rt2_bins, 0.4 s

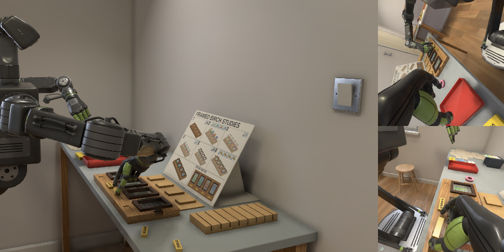R 329 -174 47, -49 8 -87, 13 99 2, 39, tips 15 10 125, 15 84 126, 6 44 75, -10 40 66, -22 39 60. L 316 336 164, 42 -4 -91, 9 100 0, 38, tips 15 -11 125, 15 -82 125, 6 -44 74, -10 -41 66, -21 -39 60. Base. Camera -1 -1382 461, 43 89 -16, 90 -44 3

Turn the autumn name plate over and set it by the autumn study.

0 128 128 121 128 128 126 151 128 128 128 128 128 128 128 128 128 128 128 128 128 128 128 128 128 128 128 128 128 155 128 128 128 128 128 128 128 128 128 128 128 128 128 128 128 128 128 128
